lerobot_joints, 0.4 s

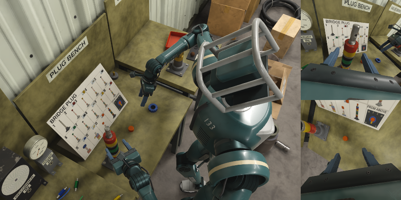R joints -17 76 -2 130 -113 61 34, 354 -307 179, 31 24 -92, 12 -97 -21, 67. L joints 42 45 -63 118 -130 24 7, 463 7 277, 48 -82 -31, -86 -50 0, 68. Torso joints 453. Base. Camera 324 502 1299, -1 -58 -81, -100 3 -1
{"right_j1.pos": -16.9, "right_j2.pos": 75.8, "right_j3.pos": -2.2, "right_j4.pos": 129.5, "right_j5.pos": -113.3, "right_j6.pos": 61.1, "right_j7.pos": 34.0, "right_grip.pos": 61, "left_j1.pos": 42.3, "left_j2.pos": 45.3, "left_j3.pos": -62.9, "left_j4.pos": 117.8, "left_j5.pos": -129.8, "left_j6.pos": 24.2, "left_j7.pos": 7.4, "left_grip.pos": 62, "t1.pos": 453.1, "forward.pos": 0.0, "left.pos": 0.0, "turn_left.pos": 0.0}

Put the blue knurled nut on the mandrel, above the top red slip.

{"right_j1.pos": -12.1, "right_j2.pos": 73.7, "right_j3.pos": -14.2, "right_j4.pos": 124.4, "right_j5.pos": -118.8, "right_j6.pos": 72.2, "right_j7.pos": 32.6, "right_grip.pos": 61, "left_j1.pos": 42.3, "left_j2.pos": 45.3, "left_j3.pos": -62.9, "left_j4.pos": 117.8, "left_j5.pos": -129.8, "left_j6.pos": 24.2, "left_j7.pos": 7.4, "left_grip.pos": 62, "t1.pos": 453.0, "forward.pos": 0.0, "left.pos": -0.1, "turn_left.pos": 0.0}
